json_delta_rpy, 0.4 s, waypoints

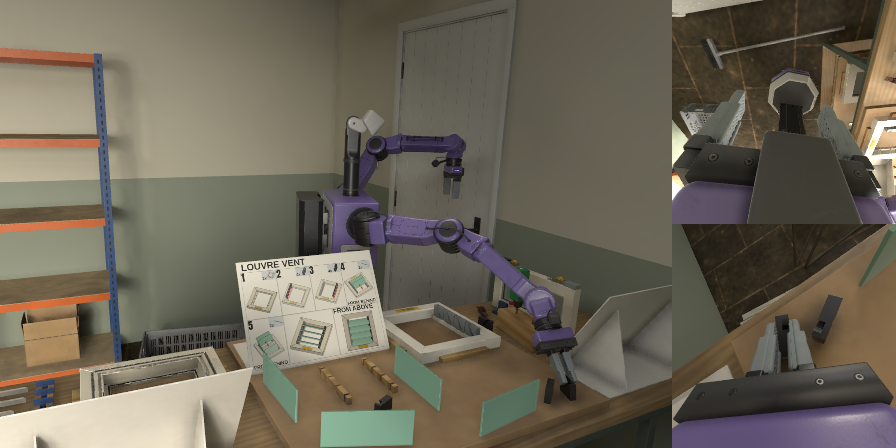R 467 -844 70, 5 -70 -71, -99 7 -14, 15. L 523 181 371, 0 0 -100, 0 -100 0, 94. Base. Camera -292 -1909 708, 15 97 -22, 99 -14 3

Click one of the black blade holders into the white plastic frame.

{"right": {"position": {"x": -35.3, "y": 35.4, "z": 60.0}, "rotation": {"roll": 9.8, "pitch": -6.5, "yaw": -12.5}, "grip": 0.00}, "left": {"position": {"x": -0.1, "y": 0.6, "z": 0.2}}, "base": {"forward": 0.2, "left": 0.0, "turn_left": 0.1}}
